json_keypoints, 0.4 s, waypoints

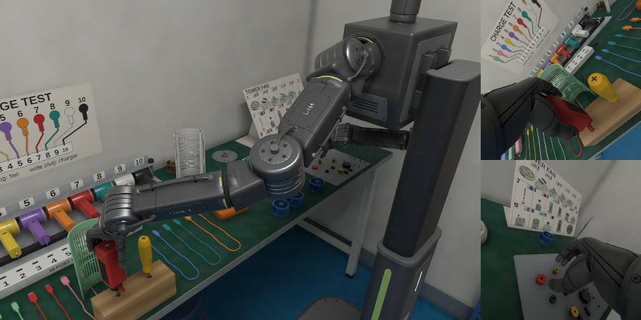R 360 -225 896, 32 -3 -95, 67 -70 24, 33, tips 13 17 104, 20 62 105, 5 63 105, -9 34 56, -18 32 50. L 280 707 992, -1 9 -100, -100 4 1, 62, tips 14 -2 104, 16 -78 106, 4 -76 106, -11 -74 103, -23 -74 92. Base. Camera -360 953 1582, 62 -62 -48, -70 -72 2
{"right": {"points": [321.7, -222.1, 1010.0, 342.3, -206.7, 889.8, 377.6, -244.0, 902.7], "thumb": [12.6, 16.9, 104.4], "index": [19.7, 62.2, 105.4], "middle": [5.3, 62.7, 105.1], "ring": [-8.6, 33.6, 55.9], "little": [-18.1, 32.3, 50.1]}, "left": {"points": [280.6, 696.3, 1111.9, 238.6, 708.6, 992.8, 320.7, 705.1, 991.8], "thumb": [14.3, -2.4, 104.4], "index": [16.5, -78.5, 105.5], "middle": [3.6, -75.9, 105.7], "ring": [-11.0, -74.1, 102.6], "little": [-22.9, -74.0, 91.7]}, "base": [0.0, 0.0, 0.000]}

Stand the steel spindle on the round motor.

{"right": {"points": [365.3, -337.5, 981.7, 398.8, -313.1, 866.7, 408.9, -359.2, 869.5], "thumb": [12.7, 20.3, 104.4], "index": [19.7, 58.4, 105.5], "middle": [5.3, 59.7, 105.1], "ring": [-8.6, 33.6, 53.9], "little": [-18.1, 32.6, 48.8]}, "left": {"points": [281.4, 696.5, 1172.3, 239.9, 708.9, 1053.3, 320.6, 705.4, 1052.2], "thumb": [13.2, -2.5, 104.5], "index": [18.0, -75.6, 105.5], "middle": [3.7, -77.0, 105.7], "ring": [-10.2, -76.6, 102.5], "little": [-22.8, -77.2, 90.6]}, "base": [-0.1, 0.1, 0.000]}
